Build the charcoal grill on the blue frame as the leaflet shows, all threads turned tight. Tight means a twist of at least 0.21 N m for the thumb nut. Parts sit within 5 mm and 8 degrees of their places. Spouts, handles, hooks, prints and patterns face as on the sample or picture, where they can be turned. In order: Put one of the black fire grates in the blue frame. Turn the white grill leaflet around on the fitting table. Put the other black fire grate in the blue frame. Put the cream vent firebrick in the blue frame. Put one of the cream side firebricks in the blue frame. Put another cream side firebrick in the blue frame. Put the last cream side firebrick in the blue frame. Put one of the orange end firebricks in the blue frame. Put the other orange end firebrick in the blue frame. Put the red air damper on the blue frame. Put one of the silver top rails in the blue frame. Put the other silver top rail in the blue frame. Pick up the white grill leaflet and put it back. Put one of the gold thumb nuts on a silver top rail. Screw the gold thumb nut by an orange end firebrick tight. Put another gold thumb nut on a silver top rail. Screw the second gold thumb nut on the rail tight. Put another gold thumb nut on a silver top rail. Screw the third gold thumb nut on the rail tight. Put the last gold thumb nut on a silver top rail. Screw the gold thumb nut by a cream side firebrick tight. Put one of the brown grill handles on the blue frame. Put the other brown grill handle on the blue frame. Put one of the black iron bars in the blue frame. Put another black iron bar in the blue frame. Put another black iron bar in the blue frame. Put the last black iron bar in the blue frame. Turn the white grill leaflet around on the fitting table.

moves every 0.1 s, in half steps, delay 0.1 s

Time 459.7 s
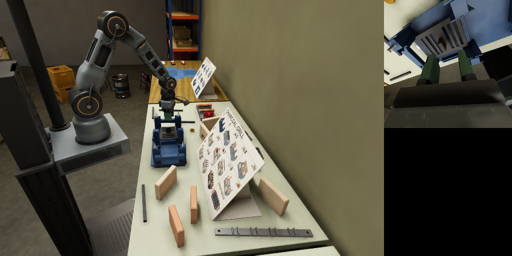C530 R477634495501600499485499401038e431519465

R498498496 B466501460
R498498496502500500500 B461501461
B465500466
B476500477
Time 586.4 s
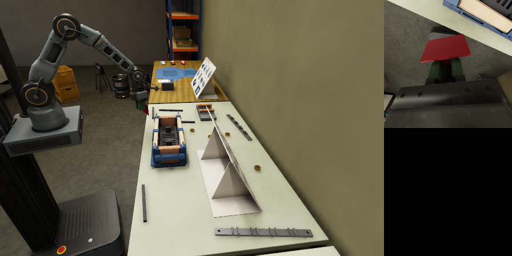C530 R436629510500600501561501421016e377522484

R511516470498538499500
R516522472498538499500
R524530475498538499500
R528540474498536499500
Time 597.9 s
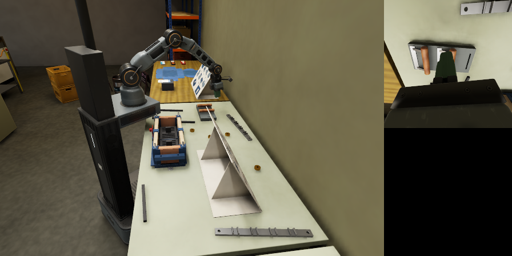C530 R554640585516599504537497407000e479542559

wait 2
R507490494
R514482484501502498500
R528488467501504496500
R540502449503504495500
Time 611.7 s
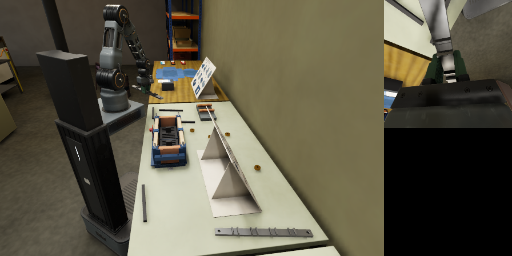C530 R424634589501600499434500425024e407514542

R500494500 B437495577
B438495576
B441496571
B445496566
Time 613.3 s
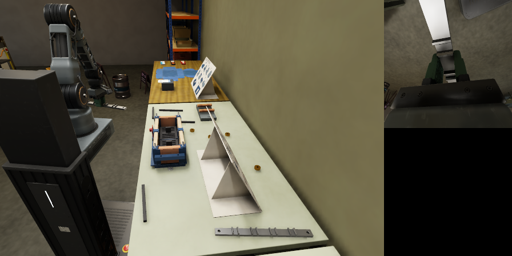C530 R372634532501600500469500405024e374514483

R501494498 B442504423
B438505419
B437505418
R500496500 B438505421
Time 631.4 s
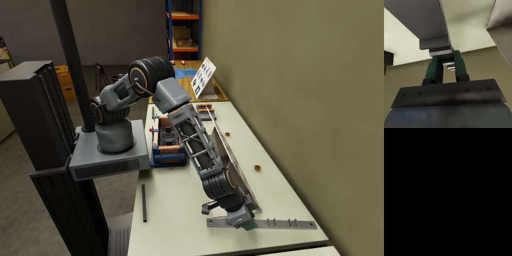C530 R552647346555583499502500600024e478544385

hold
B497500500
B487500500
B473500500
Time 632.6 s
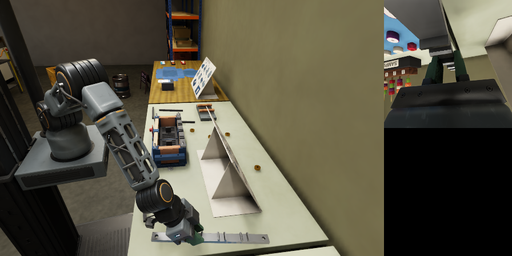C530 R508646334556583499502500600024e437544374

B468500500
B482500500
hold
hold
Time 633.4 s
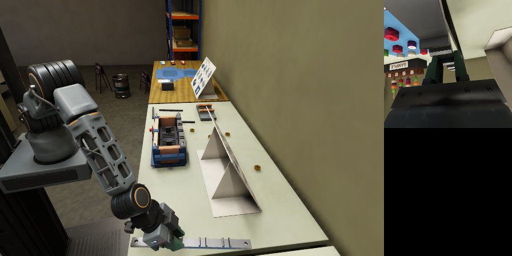C530 R497646331556583499502500600024e423544370

R490450520498494499500
R482442534498490501500
R472442557497484503500
R462444577496480505500
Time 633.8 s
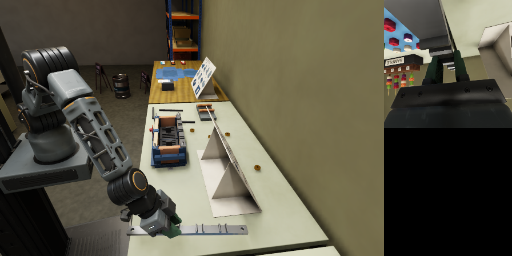C530 R494637336554584501496501600024e420536374

R456454590496476507500
R453462595495472509500
R450472598496470507500
R447476601496468507500
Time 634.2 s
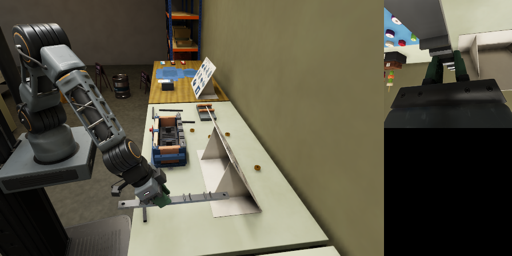C530 R485628355547588507478504597024e412525384

R445482601496468507500
R447486601498466508500
R447490601500464506500
R449490602500464506500
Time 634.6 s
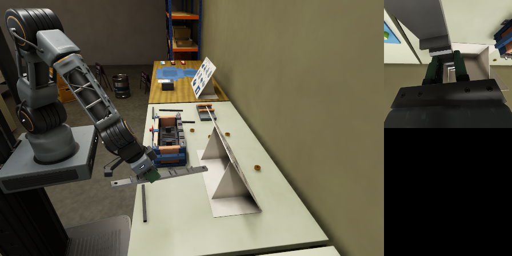C530 R474625376539591515455504589024e404517395

R451492601501462504500
R454494597501462504500
R460498593503462503500
R466498592505462504500
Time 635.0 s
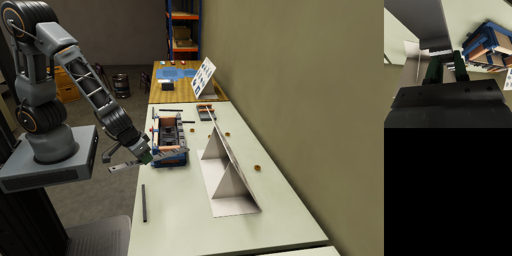C530 R464624397529593524432502573024e398513403

R472496592505462504500
R479496592506462502500
R485498591506462500500
R489498590509462498500
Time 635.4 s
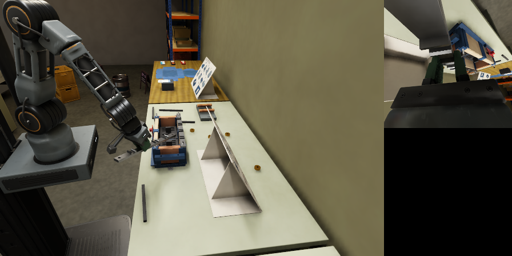C530 R459624417519592534414499552024e396512408

R495498594511462499500
R500500598511464499500
R505502603511464497500
R508504606513464497500
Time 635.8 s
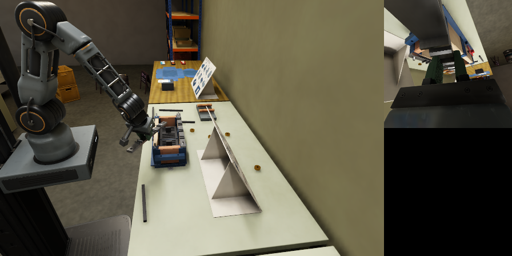C530 R458625437508590542404497526024e399513412

R507508608514464495500
R509512608514466495500
R508514600514470495500
R506516585511476497500
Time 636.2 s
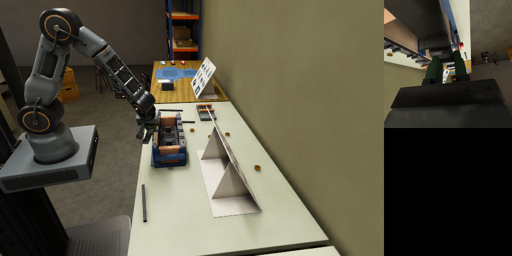C530 R460628460499586551400498501024e408517420

R504518559509482496500
R503518540509488498500
R502518523
R501514513504498499500
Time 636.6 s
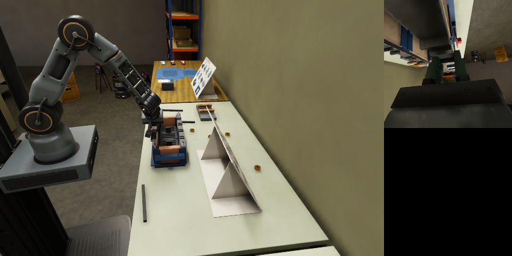C530 R461632472494584555401500489024e414522426

R499508504502498499500
R500500500
hold
R500496500504500501500
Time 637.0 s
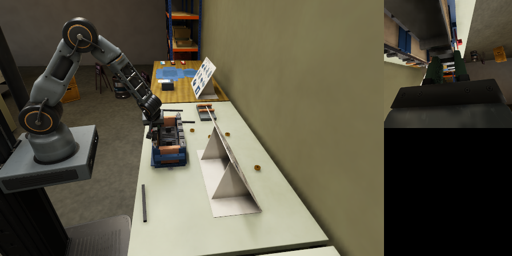C530 R461634473494583555401501488024e416523428

hold
hold
R501496498501500502500
R501500498
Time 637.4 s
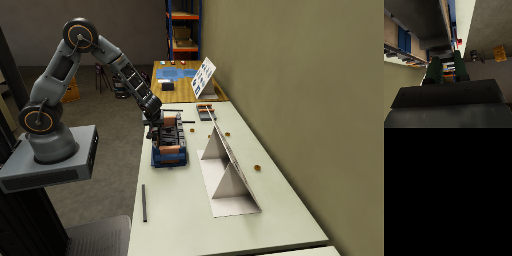C530 R461634473494583555401500488024e417523428

R501504498
R501506498504502501500
R501506498
R501508498502500501500
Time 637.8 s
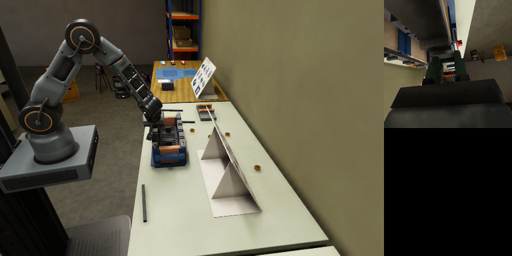C530 R461636473493583556401499489024e418524428

R501508498
R500508500
R500506500
R501506498
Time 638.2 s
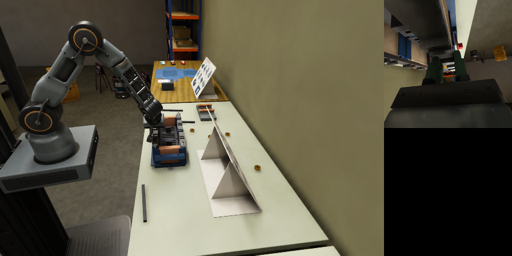C530 R461639472493583556401499488024e420526429

R499508498
R499508498
R500508500
R500506500
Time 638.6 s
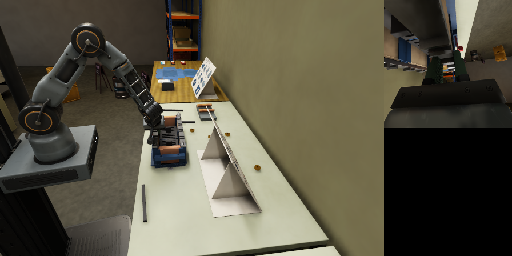C530 R461641472493583556401499488024e421527429

R500506500
hold
R501500498
hold
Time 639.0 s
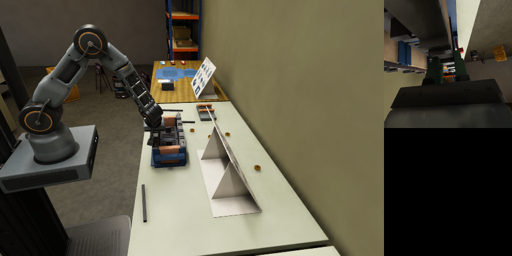C530 R461643472493583556401499488024e422528430

hold
R498500499499500502512
hold
hold
R500502500500500500500
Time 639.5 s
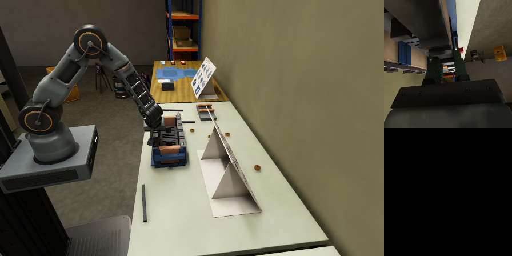C530 R461643472492583556401499488024e423528430

hold
R500500500
hold
hold
hold
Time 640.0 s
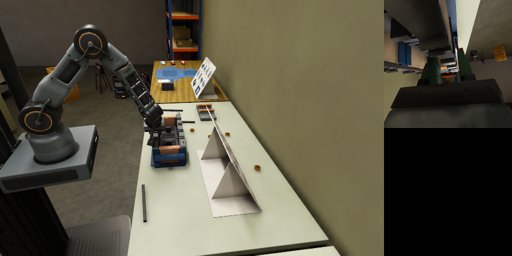C530 R461643472493583556401499488036e423529430

R500486500500500500503
R500466500
R501442496
R503424490498500499500
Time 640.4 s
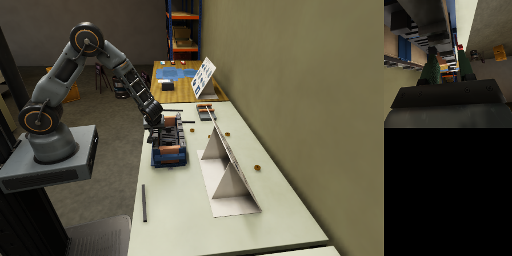C530 R461638472493583556401499488039e421527429

R505416481496500499500
R509418469494500500500
R513424454490498499500
R519432439486498498500
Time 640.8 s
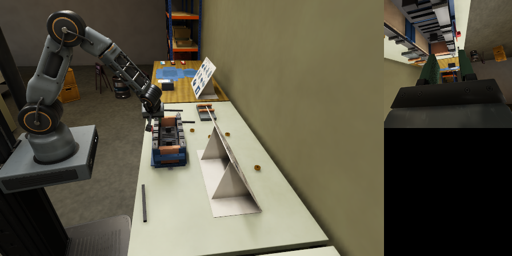C530 R463621467493585553401499488039e410518424

R520442427484500498500
R523454417482500497500
R526464407480498497500
R530472400478498498500
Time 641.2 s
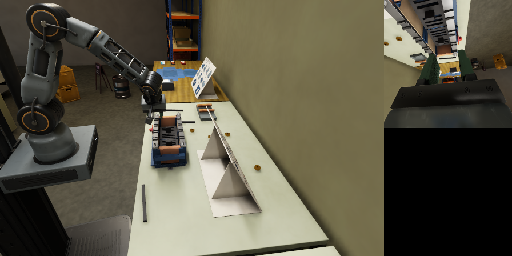C530 R467609451495591542401500488039e402514418

R532480393478498498500
R530486390476498497500
R531490388476498497500
R533492389476498496500
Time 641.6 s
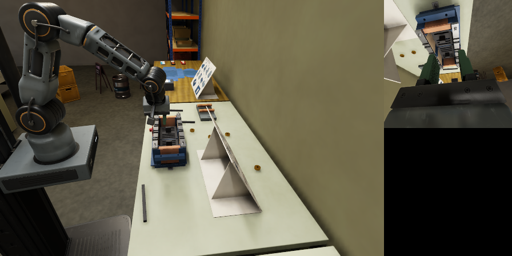C530 R474604428496596526401500487039e401513413

R533492389476498496500
R530492390476498497500
R528494398476498497500
R527496410480498499500
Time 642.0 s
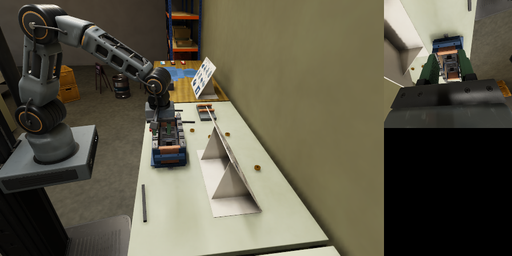C530 R480602404498600510401500486039e404515409

R521498431484498498500
R515498454490498497500
R506498479494500498500
R502500494
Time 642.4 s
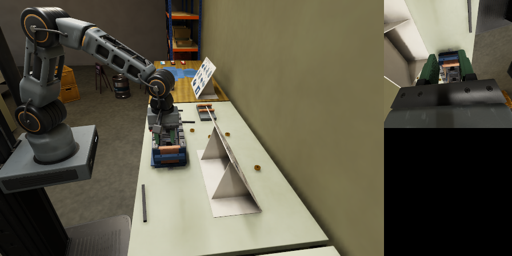C530 R484601391500600500401500485039e407516406

hold
hold
hold
B502500506
B506500517
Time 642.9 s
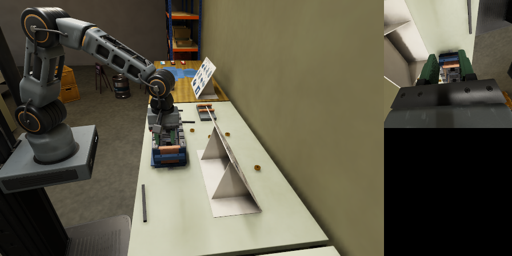C530 R484601391500600499401500485039e407516406

B511500532
B516501544
R501500503 B520501555
B523501562
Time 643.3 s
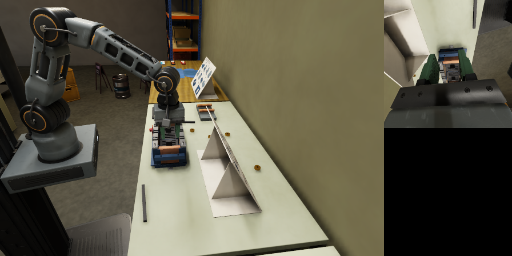C530 R489601402500600499403500478039e411516411

R501500503 B525502568
R499500502500498500500 B527502575
B529502578
B529502577
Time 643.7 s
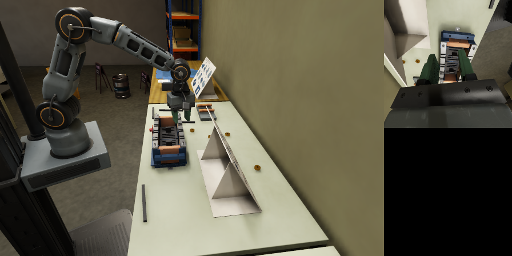C530 R496601428500600499408500461039e419516425

B529502577
R500500500 B527502573
B525502568
B522501559
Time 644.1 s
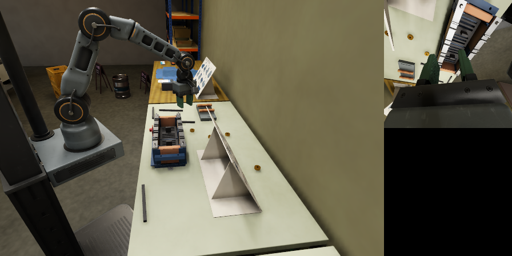C530 R499601464500600499420500440039e425516443

B519501550
B515501540
R500500497 B511501529
B506500516
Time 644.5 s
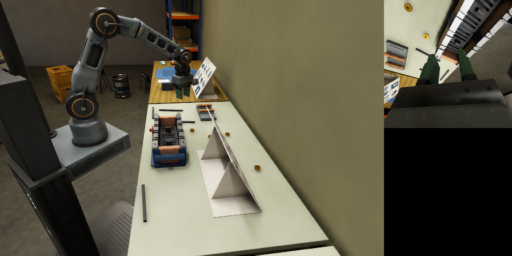C530 R496602492500600499432500427039e427516456

R502500496500502500500
R501498497
hold
hold
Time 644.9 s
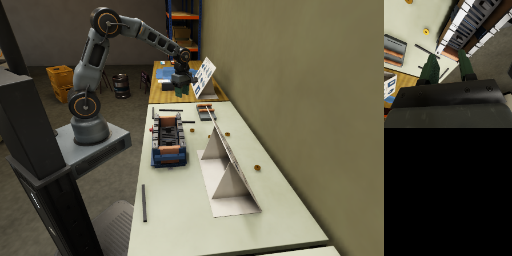C530 R495602496500600499433500425039e427516458

hold
hold
B501500498
B502500490
B505500478
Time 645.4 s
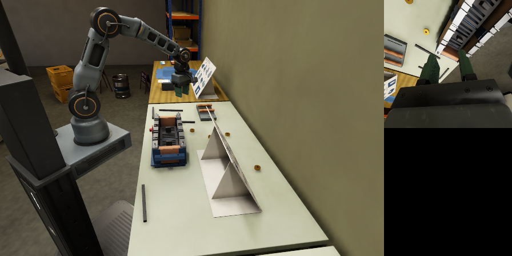C530 R495601496500600499433500426039e427516458

R502500499 B509500464
B512500453
B514499443
R500500497 B516499435
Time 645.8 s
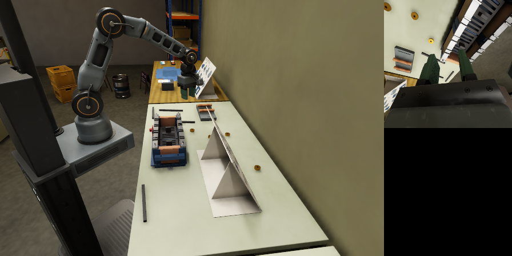C530 R505601487500600499425500433039e431516457

B518499429
B519499425
B520498421
R501500498 B520498419
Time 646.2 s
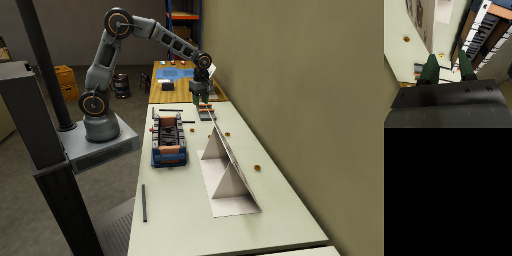C530 R519601467500600499413500450039e441516453

B520498420
B519498425
B518499429
B516499437
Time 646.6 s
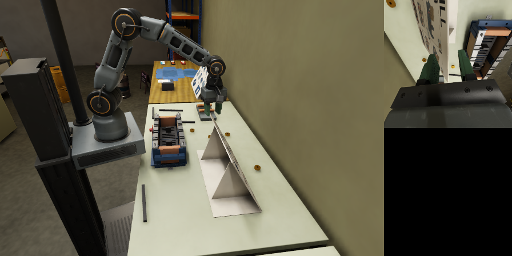C530 R530602441500600499404500472039e451516447

B514499445
R499500502 B511499454
B509499465
B506499478
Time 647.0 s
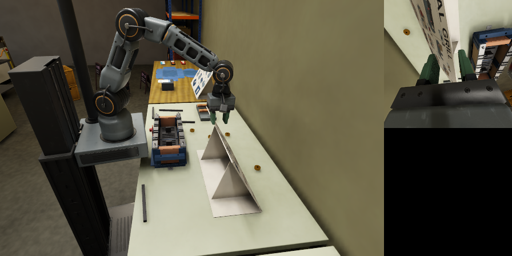C530 R534602424500600499401500487039e457516440

B503499490
R500498502
hold
hold
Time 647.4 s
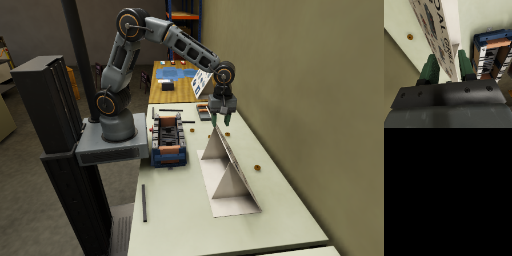C530 R534601421500600499400500490039e458516439

hold
R501502506500498500500 B500500500
R501506513500496500500
R503510515500496500500
R502512511
